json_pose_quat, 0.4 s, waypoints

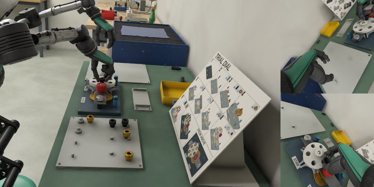R 547 43 82, 2 3 -100, 89 45 3, 15, tips 15 31 124, 24 62 126, 6 62 125, -10 43 56, -22 41 51. L 544 384 137, 1 0 -100, -89 45 0, 45, tips 15 -16 124, 24 -76 125, 6 -76 125, -10 -41 66, -21 -39 60. Base. Camera 576 -1062 505, 11 91 -40, 99 -8 9
{"right": {"position": [0.547, 0.043, 0.082], "rotation": [0.001, 0.523, 0.852, 0.019], "gripper": 0.015, "thumb": [0.015, 0.031, 0.124], "index": [0.024, 0.062, 0.126], "middle": [0.006, 0.062, 0.125], "ring": [-0.010, 0.043, 0.056], "little": [-0.022, 0.041, 0.051]}, "left": {"position": [0.544, 0.384, 0.137], "rotation": [0.004, -0.526, 0.850, 0.000], "gripper": 0.045, "thumb": [0.015, -0.016, 0.124], "index": [0.024, -0.076, 0.125], "middle": [0.006, -0.076, 0.125], "ring": [-0.010, -0.041, 0.066], "little": [-0.021, -0.039, 0.060]}, "base": [0.000, 0.000, 0.000]}

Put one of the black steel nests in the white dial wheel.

{"right": {"position": [0.547, 0.043, 0.074], "gripper": 0.001, "thumb": [0.017, 0.053, 0.116], "index": [0.022, 0.050, 0.122], "middle": [0.005, 0.051, 0.120], "little": [-0.021, 0.041, 0.052]}, "left": {"position": [0.543, 0.385, 0.137], "index": [0.024, -0.077, 0.125], "middle": [0.006, -0.077, 0.125]}}
